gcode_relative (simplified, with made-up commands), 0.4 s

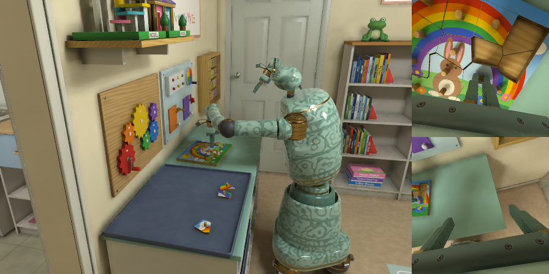R 391 -397 298, 56 0 -83, 1 -100 0, 110. L 596 25 34, 1 2 -100, 1 -100 -2, 9. Base. Camera 214 1615 686, 24 -91 -34, -97 -25 -1

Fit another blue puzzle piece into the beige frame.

T2 G91 G1 X0.4 Y-0.5 Z0.4 A0.0 B0.0 C0.0 S26.2
